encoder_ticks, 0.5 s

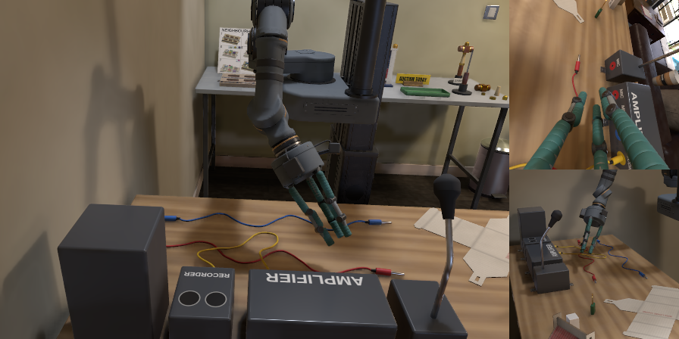R joints -22 -68 59 100 -62 -39 128, 47 573 102, -53 45 -72, -55 46 70, 31. Torso joints 785. Base. Camera 234 1310 588, -1 -91 -43, -100 -1 5
1797,1273,2724,3184,1342,1602,3509,31,785,0,0,2048

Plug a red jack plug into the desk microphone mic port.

1623,1469,2807,3053,1057,1476,3631,31,785,0,0,2048
